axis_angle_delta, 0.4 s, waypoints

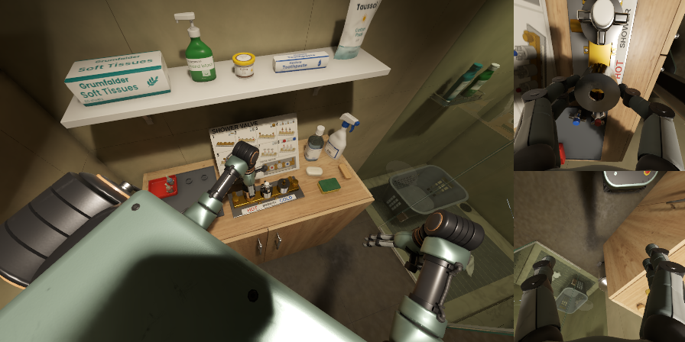R 461 -257 1013, 0 0 -100, 0 100 0, 126, tips 0 -75 146, 12 74 147, -12 74 147. L 446 288 955, 0 0 -100, -65 -76 0, 50, tips 0 33 145, 12 -34 146, -12 -34 146. Base. Head 32 54. Camera 115 39 1661, 50 31 -81, 53 -85 0

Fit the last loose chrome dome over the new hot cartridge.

right position: 0.0 0.0 0.0
left position: 0.0 0.0 -4.4; rotation: 0.99 0.00 0.11 0.5; gripper: 3.5; thumb: 0.0 -2.2 -0.6; index: 0.0 1.8 -0.4; middle: 0.0 1.8 -0.4
base: 0.0 0.0 0.0
head: -0.2 0.0
